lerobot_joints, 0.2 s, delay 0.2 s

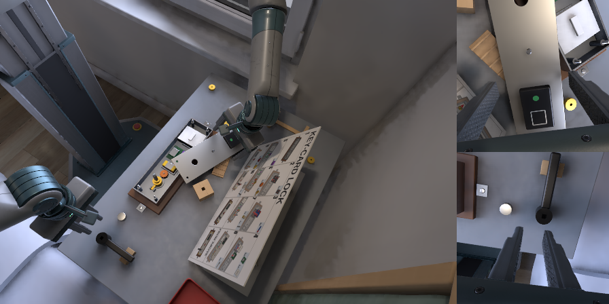R joints 41 57 -90 124 -136 73 -107, 349 -288 109, -1 0 -100, 2 -100 0, 30. L joints 60 22 -102 75 84 -72 -57, 504 133 60, -33 0 -94, -88 36 31, 105. Torso joints 887. Base. Camera 704 -259 852, -20 41 -89, 85 52 5
{"right_j1.pos": 40.9, "right_j2.pos": 57.4, "right_j3.pos": -89.9, "right_j4.pos": 124.0, "right_j5.pos": -136.4, "right_j6.pos": 72.6, "right_j7.pos": -106.9, "right_grip.pos": 23, "left_j1.pos": 60.1, "left_j2.pos": 22.5, "left_j3.pos": -102.1, "left_j4.pos": 74.7, "left_j5.pos": 84.5, "left_j6.pos": -71.7, "left_j7.pos": -56.9, "left_grip.pos": 82, "t1.pos": 887.5, "forward.pos": 0.0, "left.pos": 0.0, "turn_left.pos": 0.0}

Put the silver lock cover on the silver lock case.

{"right_j1.pos": 40.9, "right_j2.pos": 57.4, "right_j3.pos": -89.9, "right_j4.pos": 124.0, "right_j5.pos": -136.4, "right_j6.pos": 72.6, "right_j7.pos": -106.9, "right_grip.pos": 23, "left_j1.pos": 58.3, "left_j2.pos": 22.6, "left_j3.pos": -102.4, "left_j4.pos": 74.4, "left_j5.pos": 82.6, "left_j6.pos": -69.5, "left_j7.pos": -56.7, "left_grip.pos": 78, "t1.pos": 887.5, "forward.pos": 0.1, "left.pos": 0.0, "turn_left.pos": 0.0}
